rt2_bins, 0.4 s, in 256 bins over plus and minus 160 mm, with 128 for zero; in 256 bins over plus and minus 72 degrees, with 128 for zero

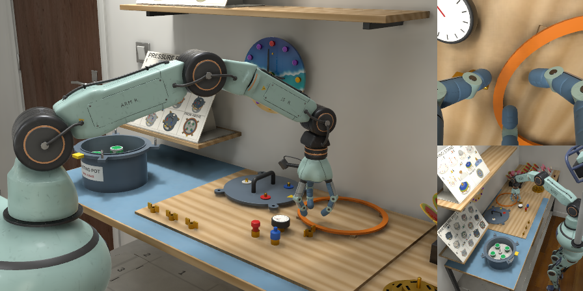R 601 -291 65, 0 0 -100, 96 -27 0, 44, tips 0 -30 147, 26 15 146, -26 15 146. Base. Camera -560 -1015 658, 70 65 -29, 68 -74 0

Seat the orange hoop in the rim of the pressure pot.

0 128 130 114 127 128 128 174 128 128 128 128 128 128 128 128 128 128 128 128
